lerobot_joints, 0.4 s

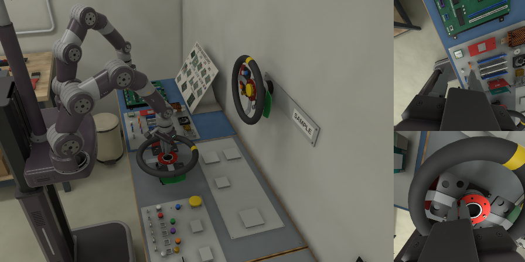R joints -18 27 32 89 1 31 -18, 444 -58 966, 1 1 -100, 58 -81 0, 7. L joints 37 13 18 113 0 36 23, 334 393 1062, 1 0 -100, 87 -50 1, 46. Torso joints 785. Base. Camera 247 -1178 1951, 23 76 -61, 96 -28 2
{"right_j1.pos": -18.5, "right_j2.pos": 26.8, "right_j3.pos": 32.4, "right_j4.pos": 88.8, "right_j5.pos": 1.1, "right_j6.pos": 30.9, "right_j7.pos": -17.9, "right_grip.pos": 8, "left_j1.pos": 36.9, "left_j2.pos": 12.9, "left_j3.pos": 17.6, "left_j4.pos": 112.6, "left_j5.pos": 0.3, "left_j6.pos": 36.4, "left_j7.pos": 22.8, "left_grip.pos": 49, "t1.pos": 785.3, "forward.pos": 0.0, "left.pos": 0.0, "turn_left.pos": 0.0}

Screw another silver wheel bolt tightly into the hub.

{"right_j1.pos": -18.5, "right_j2.pos": 26.6, "right_j3.pos": 32.3, "right_j4.pos": 89.4, "right_j5.pos": 1.1, "right_j6.pos": 31.0, "right_j7.pos": 34.8, "right_grip.pos": 0, "left_j1.pos": 37.0, "left_j2.pos": 12.9, "left_j3.pos": 17.6, "left_j4.pos": 112.5, "left_j5.pos": 0.3, "left_j6.pos": 36.4, "left_j7.pos": 22.7, "left_grip.pos": 49, "t1.pos": 785.4, "forward.pos": 0.1, "left.pos": -0.2, "turn_left.pos": 0.0}
